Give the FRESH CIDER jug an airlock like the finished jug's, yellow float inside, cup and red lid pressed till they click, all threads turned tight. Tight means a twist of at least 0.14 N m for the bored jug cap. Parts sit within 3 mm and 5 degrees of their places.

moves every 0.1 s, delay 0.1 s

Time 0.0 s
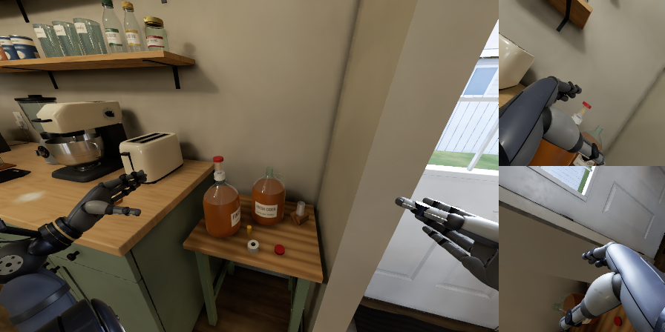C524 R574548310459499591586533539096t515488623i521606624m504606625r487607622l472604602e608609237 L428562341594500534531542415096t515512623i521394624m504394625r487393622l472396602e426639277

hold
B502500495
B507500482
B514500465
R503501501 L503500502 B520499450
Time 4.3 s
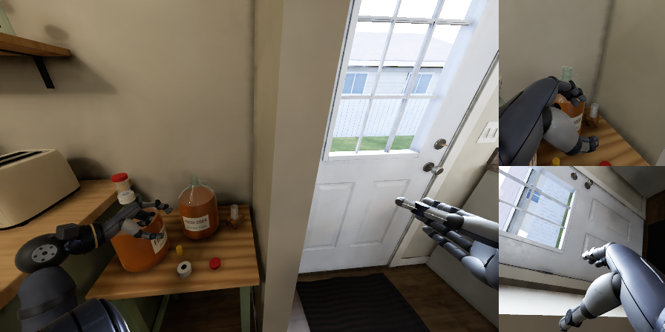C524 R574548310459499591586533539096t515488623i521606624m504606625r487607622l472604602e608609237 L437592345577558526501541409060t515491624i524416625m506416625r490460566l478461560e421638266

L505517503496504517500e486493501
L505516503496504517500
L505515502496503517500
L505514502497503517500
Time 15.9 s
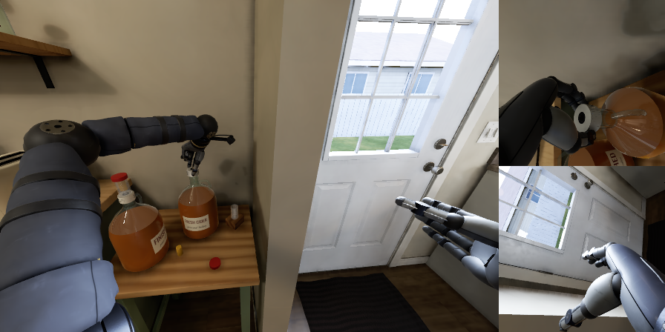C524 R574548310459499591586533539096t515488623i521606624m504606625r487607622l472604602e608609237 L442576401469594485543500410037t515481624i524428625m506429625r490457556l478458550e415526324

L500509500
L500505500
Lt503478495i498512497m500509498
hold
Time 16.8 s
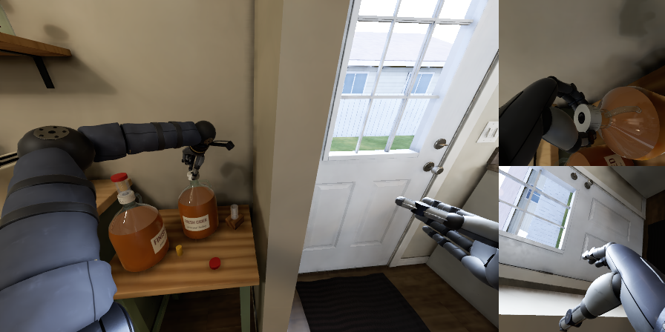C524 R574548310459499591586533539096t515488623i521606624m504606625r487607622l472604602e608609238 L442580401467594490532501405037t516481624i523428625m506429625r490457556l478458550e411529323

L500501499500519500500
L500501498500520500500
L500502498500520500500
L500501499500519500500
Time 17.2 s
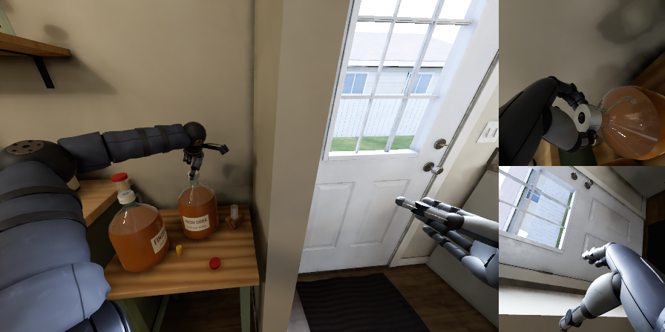C524 R574548310459499591586533539096t515488623i521606624m504606625r487607622l472604602e608609238 L442580401465594499503500400037t516481624i523427625m506429625r490457556l478458550e403535319

L499501499500519500500t501480496m501508497
L499502498500520500500
L499502499500519500500
L499501499499519500500
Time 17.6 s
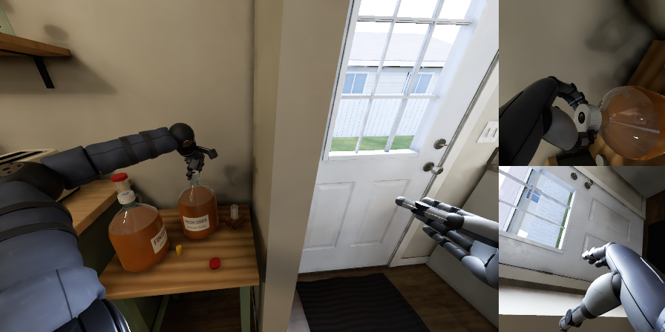C524 R574548310459499591586534539096t515488623i521606624m504606625r487607622l472604602e608609238 L442580401467594510474501404038t516481624i523427625m507429625r490457556l478458550e396545316

L499501498499519500500
L499502499500519500500
L499501499500519500500
L498501498500519500500
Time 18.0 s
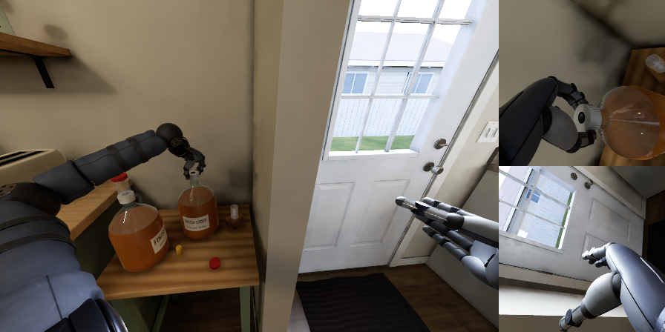C525 R574548310459499591586534539096t515488623i521606624m504606625r487607622l472604602e608609237 L442580401470594518450501413038t516481624i523427625m507429625r490457556l478458550e392554314

L498501499500519500500
L498501499499519500500
L498501499499519500500
L498501499500519500500
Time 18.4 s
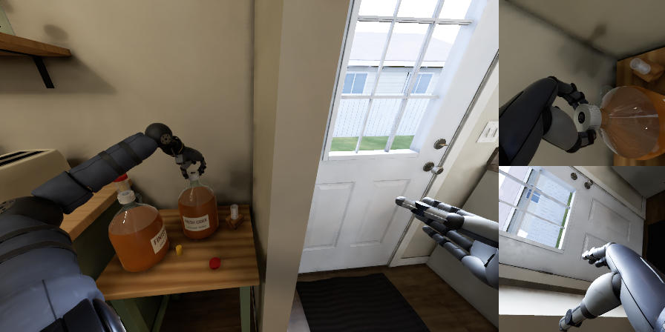C524 R574548310459499591586534539096t515488623i521606624m504606625r487607622l472604602e608609237 L442580401477594526427501431038t516481624i523427625m507429625r490457556l478458550e391561313

L498501499500519500500
L498501499500519501500
L498501499500519501500
L497501500499519500500
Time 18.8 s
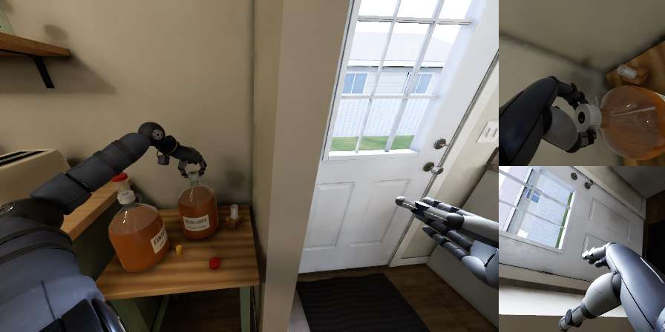C524 R574548310459499591586533539096t515488623i521606624m504606625r487607622l472604602e608609237 L442580401486594532409501459038t516480624i523427625m507428625r490457556l478458550e391561313

L497501500499519500500
L497501500500519500500
L497501500500519500500
L497501500500519501500
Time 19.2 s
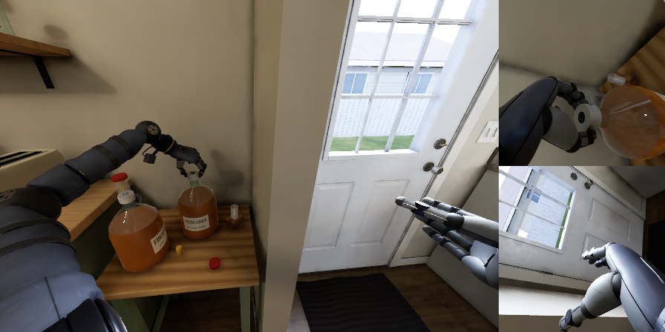C524 R574548310459499591586534539096t515488623i521606624m504606625r487607622l472604602e608609238 L442580401496594535401501487038t516480624i523427625m507428625r490457556l478458550e392555314

L497501500500520501500
L497502500499519501500
L497501501499519501500t500481496
L498501501500518500500
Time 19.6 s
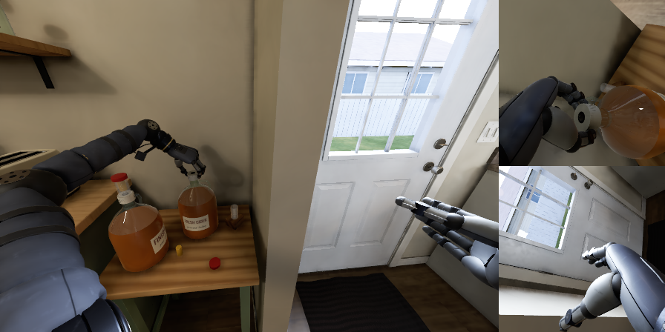C524 R574548310459499591586534539096t515488623i521606624m504606625r487607622l472604602e608609238 L442580401506594534401500516038t516480624i523427625m507428625r490457556l478458550e396546317

L498501500500511500500
hold
hold
hold
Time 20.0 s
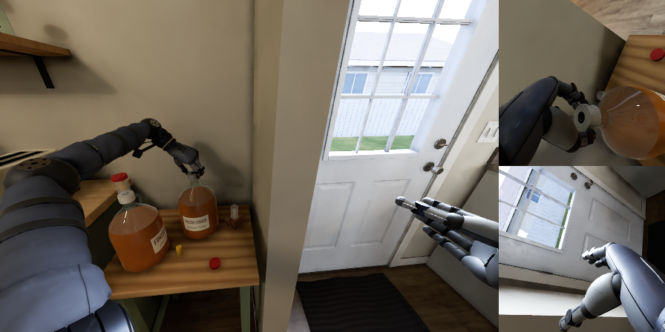C524 R574548310459499591586534539096t515488623i521606624m504606625r487607622l472604602e608609238 L442580401513594533406501533038t515480624i523427625m507428625r490457556l478458550e401543321

Lt501490499i499506499m500505499
L498501501t501500500i500500501m500501500
Lt500501500i500498500m500499500
L498501501499500501500t500503500i500498500m500497500
L499502501496500502500t500504500i500497500m500497500
L500501501492500504500t500505500i500496500m500495500r500501502l500501501
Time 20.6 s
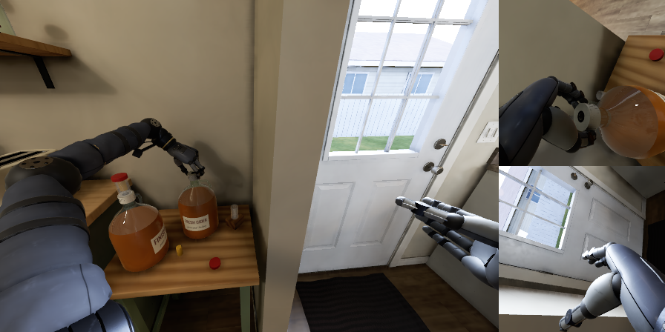C524 R574548310459499591586533539096t515488623i521606624m504606625r487607622l472604602e608609238 L442580401512594532406501533042t515482624i524424626m507425626r490457556l478458550e401543321

L501500502488500505500i500496500m500495500r500504504l501502505
L502499502486500506500m500496499r500501505l500502504
L502500502486500506500i500500499m500499500r500501503l501502504
L502500502487500505500i500501500r500499504l500501504
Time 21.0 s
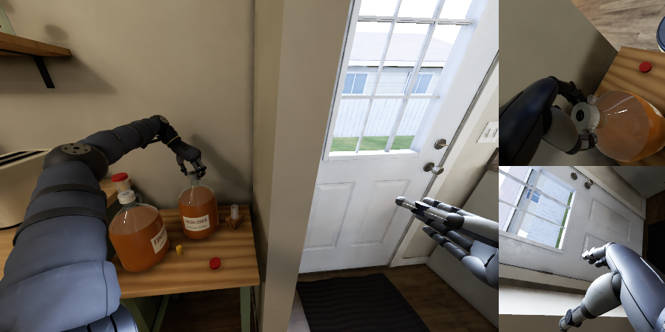C524 R574548310459499591586533539096t515488623i521606624m504606625r487607622l472604602e608609238 L442580401504599513406500533052t515486624i524419626m507419625r490459560l478460554e412538328

L502500502490500504500r500500504
L501500501494500503500l500499503
L500500500497500501500r500500502l501500502
L500500499r500500502
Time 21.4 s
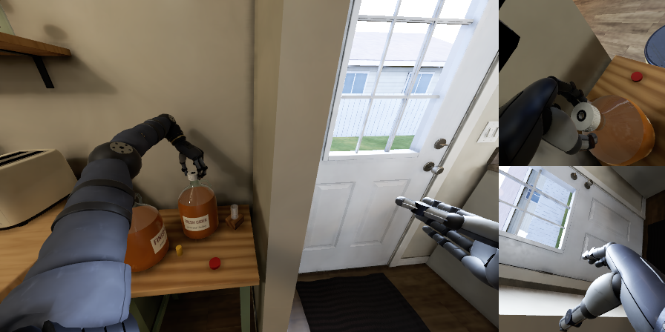C525 R574548310459499591586534539096t515488623i521606624m504606625r487607622l472604602e608609237 L442581401499600500406499533051t515486624i524420626m507420626r490459564l478461558e425539336

Lr500501501
Lr500501501
L500500500500498501500
L500500500500489501500
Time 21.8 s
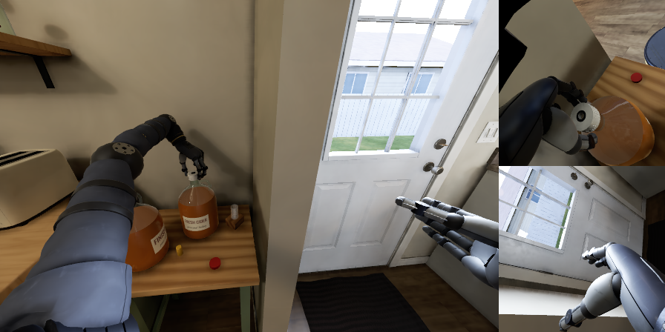C524 R574548310459499591586533539096t515488623i521606624m504606625r487607622l472604602e608609238 L442581401499600500406500533051t515486624i524420626m507420626r490460566l479461559e426540336

L499500499500477500500e461496481
L498499499500465500500
L499498499501456500500
L500499499500452500500e451515464
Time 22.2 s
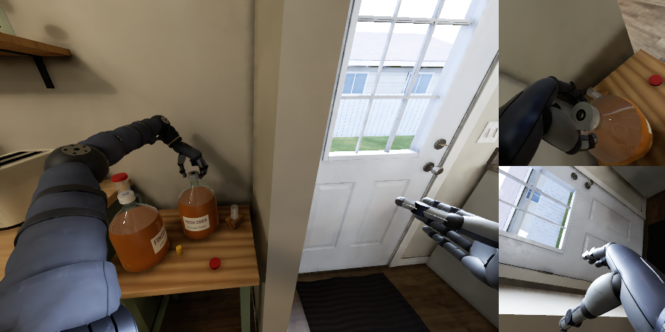C524 R574548310459499591586533539096t515488623i521606624m504606625r487607622l472604602e608609237 L442581401498600499400498492051t515486624i524420626m507420626r490460566l479461559e412539328

L502500499500452499500
L502500500500454499500
L502500500500455500500
L501499500501455500500
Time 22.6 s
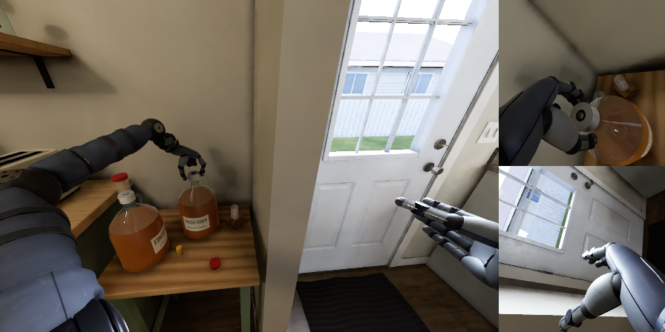C524 R574548310459499591586533539096t515488623i521606624m504606625r487607622l472604602e608609237 L442581401500600498424499435051t515486624i524420626m507420626r490460566l479461559e395546315

L501498500501454500500
L500499500500453500500
L500500500500452500500
L500499500500451500500
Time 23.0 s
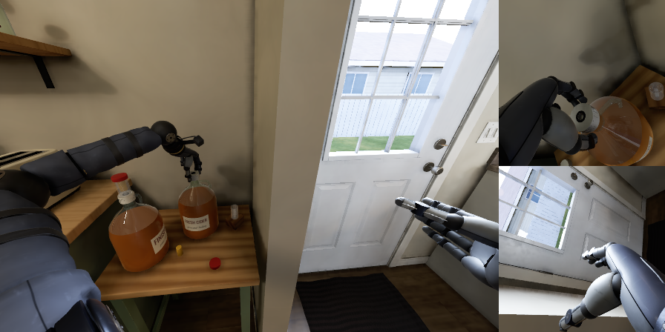C524 R574548310459499591586533539096t515488623i521606624m504606625r487607622l472604602e608609237 L443581401500600499485499401051t515486624i524420626m507420626r490460566l479461559e393545312

L500499500500450500500
L501500501500448500500
L501500501500446500500
L501500501500446499500
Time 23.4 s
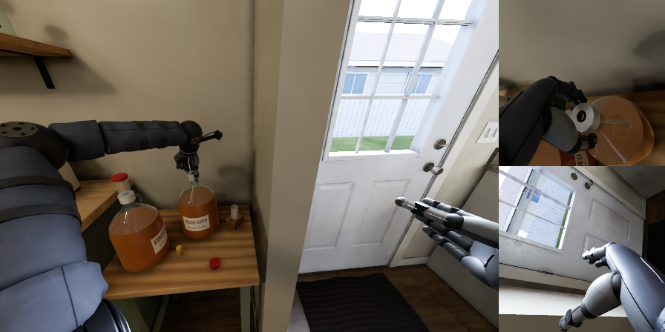C524 R574548310459499591586533539096t515488623i521606624m504606625r487607622l472604602e608609238 L442581401501600500566499425051t515486624i524420626m507420626r490460566l479461559e406525317

L500500500500446499500
L500500500500446500500
L500499500500447500500
L500500500500447500500
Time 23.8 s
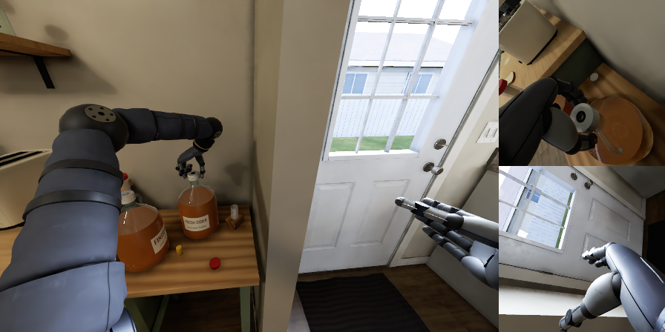C524 R574548310459499591586533539096t515488623i521606624m504606625r487607622l472604602e608609237 L443581401501600501600499498051t515486624i524420626m507420626r490460566l479461559e429520328

L500500500500461500500
L500500500500484500500
L499499500500497500500
hold
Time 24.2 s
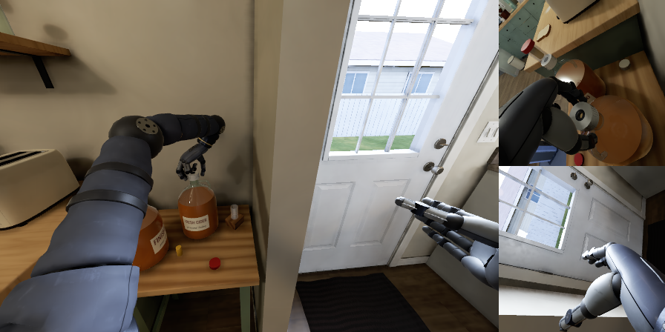C525 R574548310459499591586534539096t515488623i521606624m504606625r487607622l472604602e608609237 L443581401500600501590499543051t515486624i524420626m507420626r490460566l479461559e442525335

Lt500499500i500501500m500501500
L500500500t500495500i500505500m500506500
hold
Lt500495500i500506500m500506500
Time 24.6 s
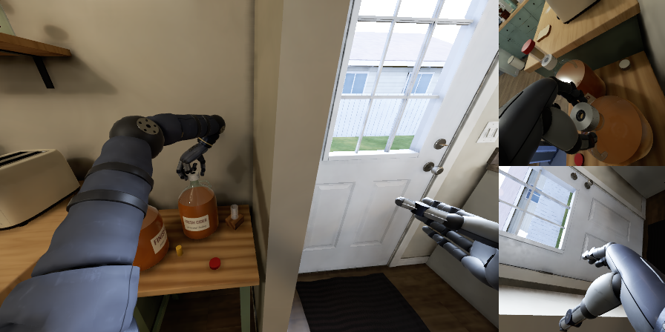C525 R574548310459499591586533539096t515488623i521606624m504606625r487607622l472604602e608609237 L443581401500600501591499542046t515484624i524423626m507423626r490460566l479461559e442526335

Lt500496500i500506500m500501500
Lt500496500i500506500
Li500503500m500504499
Lt501490498i499506498m499508497r500500498l500499498
Lt501487497i499508498m499509497r500500497l500500497
L500500500500513500500e493490493
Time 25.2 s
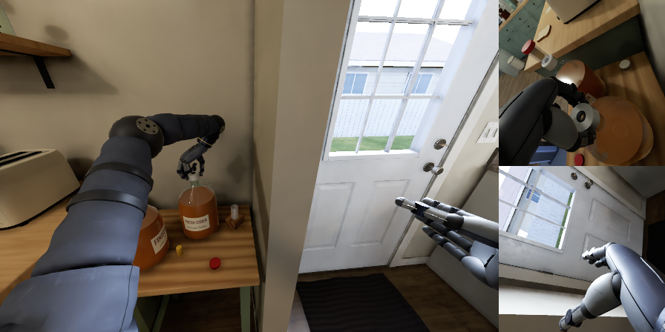C524 R574548310459499591586533539096t515488623i521606624m504606625r487607622l472604602e608609237 L443581401500600501591499542039t515481624i524427626m506426625r490460565l479461559e442526335

L500500500500534500500t501485497i499509498m500509498r500500497l501500498
L500499499500548500500t501485497i499510498r500500497l501499498
L500500499500551500500t501483497m500510498l501499498
L500500499500551500500t501481496i499511498r500500497l500500498
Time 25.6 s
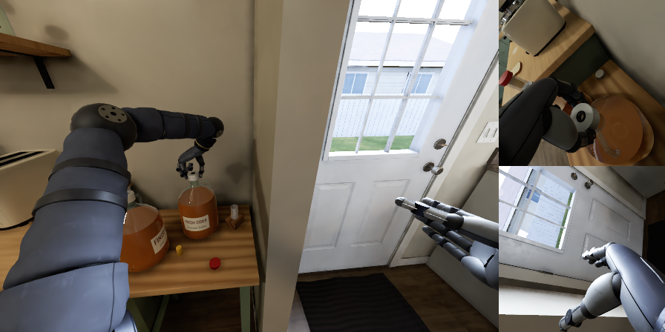C524 R574548310459499591586533539096t515488623i521606624m504606625r487607622l472604602e608609237 L442581401501600500599499489038t516480624i524427625m506427625r490460561l479460555e433519329

L500500498500551500500t501480496m500510498l500500498
L500500498500551500500m500510497r500499497l500500498
L500500498500550500500i498512498m500511497l500499498
L499500497500550499500
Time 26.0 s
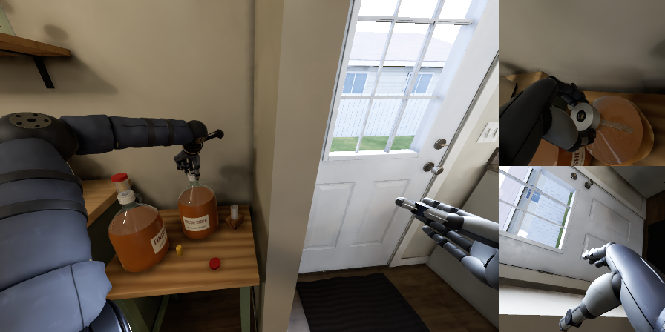C525 R574548310459499591586533539096t515488623i521606624m504606625r487607622l472604602e608609237 L442581400500600500570499428037t516479624i524427626m506427626r491460559l479460553e411522318

L499500497500551499500t500481495i498513497r499499499l500499499e459545484
L499500498500550500500
L499500498500547500500
L499501498499546500500t499482496r500499499l500499499
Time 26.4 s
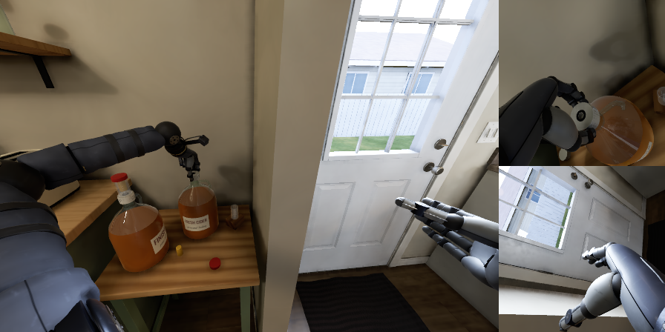C525 R574548310459499591586533539096t515488623i521606624m504606625r487607622l472604602e608609237 L442581400500600500491500400037t516478624i524426626m506426626r490458557l478459552e394540311

L498501498499545500500
L498501498499544500500
L497501498499544500500
L496501498499544500500
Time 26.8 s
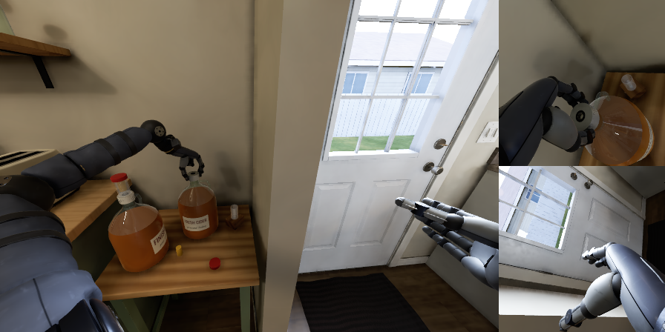C525 R574548310459499591586534539096t515488623i521606624m504606625r487607622l472604602e608609237 L442582400499600500429499429037t514479624i524427626m506426626r490458556l478458551e392548313

L496501499498546500500
L496500499498547500500
L497500499499545500500m500514496r500499500
R498499500 L497500500499541500500
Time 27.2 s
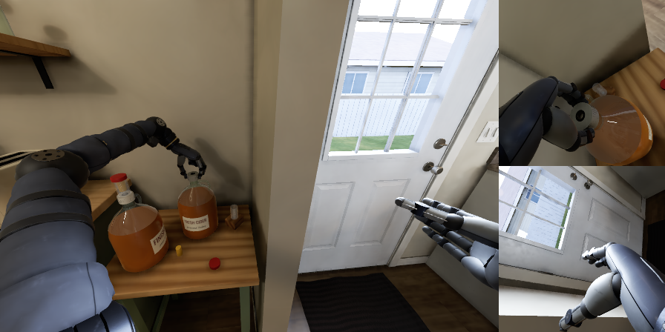C525 R574548310459499591586534539096t515488623i521606624m504606625r487607622l472604602e607609237 L441581400499600500401499483037t514478624i524426626m506425626r490458556l478458551e404540323

L497500500499536500500
L498501499499522500500
R499499499 L498501499499508500500
L498500499
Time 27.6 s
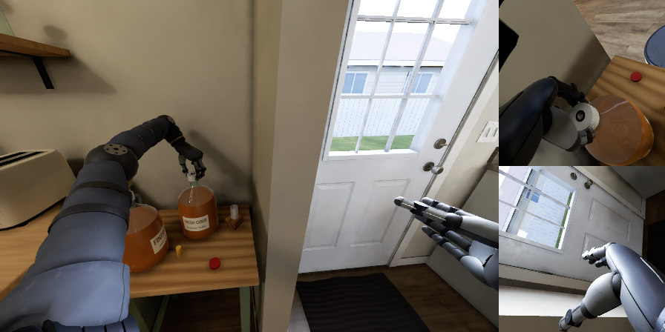C525 R574548311459499591586534539096t515488623i521606624m504606625r487607622l472604602e607609237 L442582401499600501406499534037t514478624i524426626m506426626r490457556l478458551e423540335

hold
L499500500500500500500
hold
hold
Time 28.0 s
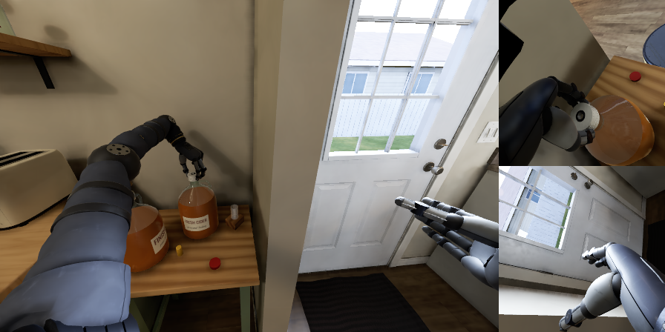C524 R574548310459499591586534539096t515488623i521606624m504606625r487607622l472604602e607609238 L442582401500600501406499535037t514478624i524426626m506426626r490457556l478458551e424541336

R500500500
Lt502485497i498511498m500511497
L498500499499498500500t501494499i499505499m500505499
L498500499498496500500t500501500i500499500m500499500
L498500499498496501500t500502500i500498500m500498500
L498500499499496501500t500503500i500497500m500497500
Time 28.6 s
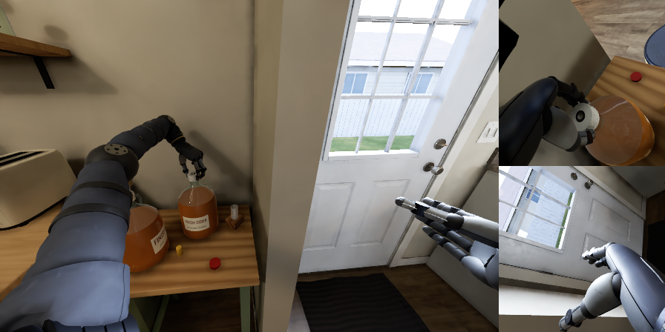C524 R574548310459499591586534539096t515488623i521606624m504606625r487607622l472604602e608609237 L442582401500600501406499534038t514479624i524426626m506426626r490457556l478458551e423541335

L498500500500489500500t500504500i500496500m500497500
L498500499500479500500t501506500i500495500m500496500r500502503l500501503
L499500498499466500500i500496500m500496499r500503504e454503472
L500500498500455500500i500498500m501498499r500502507l501502506
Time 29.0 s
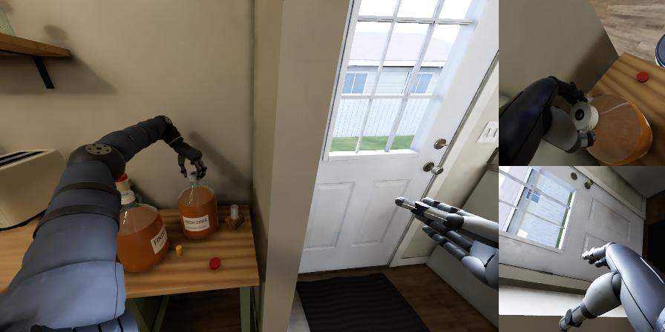C525 R574548310459499591586534539096t515488623i521606624m504606625r487607622l472604602e608609237 L441582401499600500402499521046t514483624i524422626m506421626r490457556l478458551e416539331

L501499499501452500500i500501500m501500499l500501503
L502499499500453499500m500502500r500500504l500500503
L502500500500454499500l500500502
L502500500500454500500r500500502e483529487
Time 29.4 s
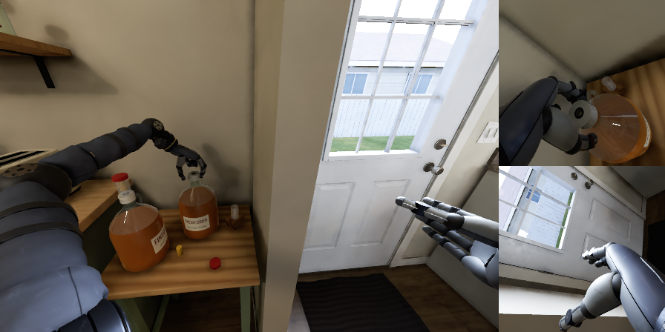C524 R574548310459499591586533539096t515488623i521606624m504606625r487607622l472604602e608609238 L441582400499600498414498448053t515486624i524419626m507418625r490459564l478460556e396546317

L502499500500454500500m500501500r500500502
L501498501501453500500l500500501
L500498501500452500500e503489502
L500499500500450500500
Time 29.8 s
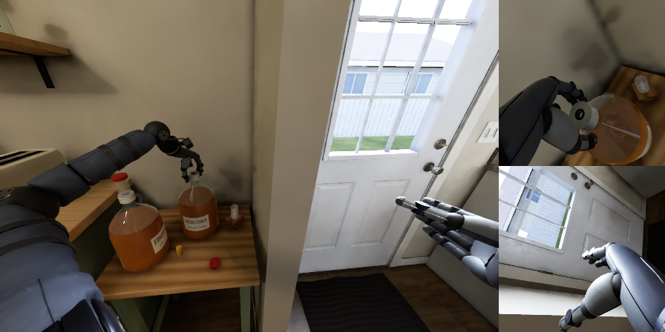C524 R574548310459499591586533539096t515488623i521606624m504606625r487607622l472604602e608609238 L442582400500600498460499408051t515487624i524420626m506420625r490460566l478460558e392555313

L500500500500449500500l501501501
L500500501500449500500
L501500501500448500500
L501500501500447500500
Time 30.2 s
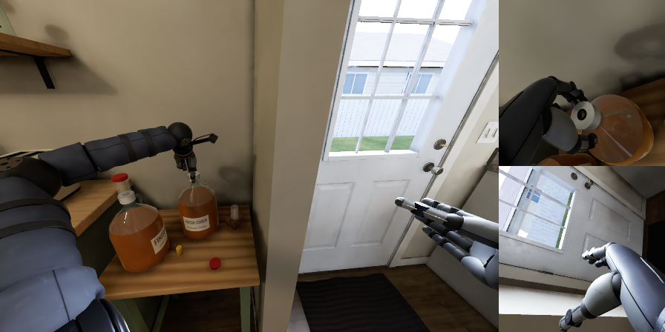C524 R574548310459499591586533539096t515488623i521606624m504606625r487607622l472604602e608609237 L442582400501600499543499410051t515487624i524420626m506420625r490460566l479461559e399538317

L501499501500447500500
L500499501500447500500e553479522
L500500500500447500500
L500500500500447500500
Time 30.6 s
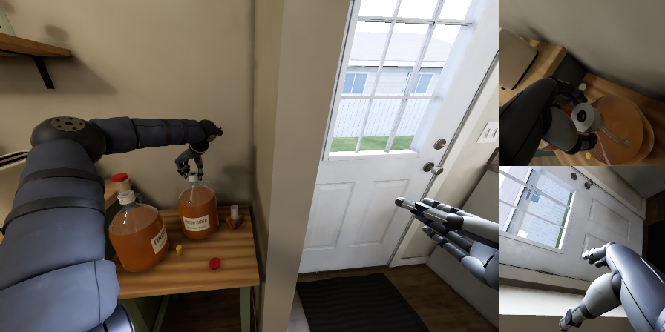C524 R574548310459499591586534539096t515488623i521606624m504606625r487607622l472604602e608609237 L442582401501600500592499460051t515487624i524420626m506420625r490460566l479461560e421524326

L500500500500449500500
L500500500500466500500
L499499500500487500500
hold
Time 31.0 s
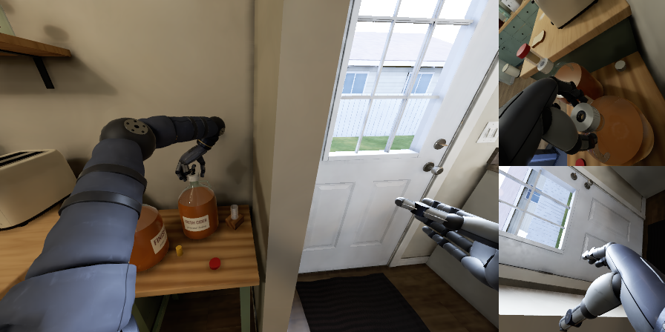C525 R574548310459499591586534539096t515488623i521606624m504606625r487607622l472604602e608609237 L442582400500600501593500536051t515487624i524420626m506420625r490460566l479461560e438527335

L499499499
hold
hold
hold
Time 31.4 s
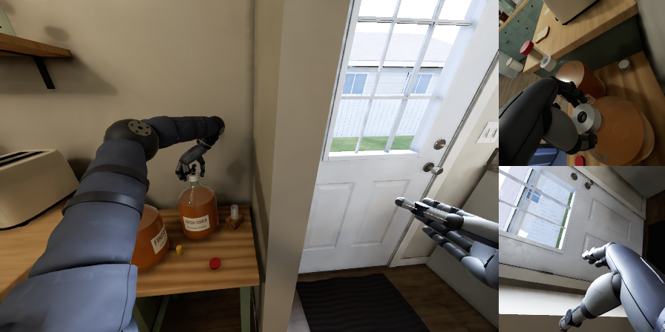C524 R574548310459499591586533539096t515488623i521606624m504606625r487607622l472604602e608609237 L442582400500600501591499541051t515487624i524420626m506420625r490460566l479461560e439527335

L499500500
hold
hold
Lt500498500i500503500m500503500
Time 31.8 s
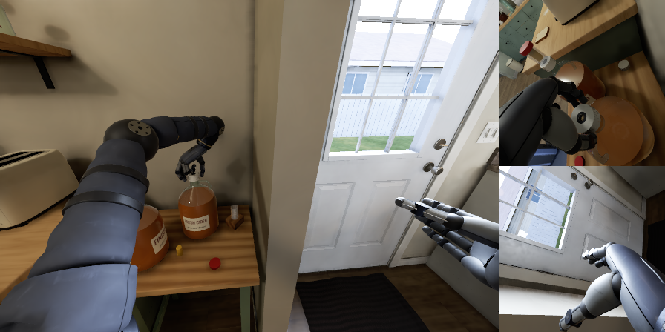C524 R574548310459499591586533539096t515488623i521606624m504606625r487607622l472604602e608609237 L442582401500600501592499540051t515487624i524420626m506420625r490460566l479461560e439527335

Lt500495500i500505500m500505500
Li500505500m500505500
Lt500495500i500506500m500505500
Lt500501500i500506500m500505500
Li500506500m500505500
